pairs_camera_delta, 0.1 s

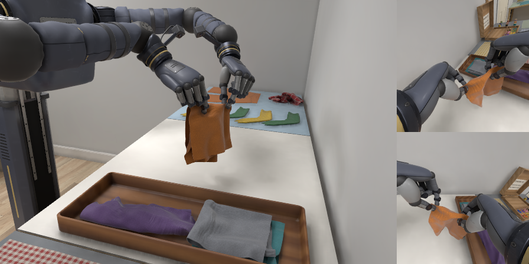R 5 -56 708, 34 82 46, 65 15 -74, 0, tips 16 40 123, 16 57 124, 6 45 63, -10 43 56, -22 42 51. L 73 -74 760, -27 96 1, -57 -17 80, 0, tips 16 -41 123, 16 -57 124, 6 -45 63, -10 -43 56, -22 -42 51. Base. Camera 401, 4 -94 -34

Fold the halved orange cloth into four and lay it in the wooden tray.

R: position x=+0 y=-1 z=+2 rotation rx=-0.1 ry=+0.0 rz=+0.0 thumb thumb_x=+1 thumb_y=+12 thumb_z=-4 index index_x=+3 index_y=-13 index_z=-5 middle middle_x=+0 middle_y=+0 middle_z=+0 ring ring_x=-1 ring_y=+0 ring_z=+0 little little_x=+1 little_y=-1 little_z=+0 | L: position x=+0 y=-1 z=+2 rotation rx=-0.1 ry=+0.0 rz=+0.0 thumb thumb_x=+1 thumb_y=-13 thumb_z=-5 index index_x=+2 index_y=+13 index_z=-5 middle middle_x=+0 middle_y=+0 middle_z=+1 ring ring_x=+0 ring_y=+0 ring_z=+0 little little_x=+0 little_y=+0 little_z=+0 | base forward=+0 left=+0 turn_left=-1.7
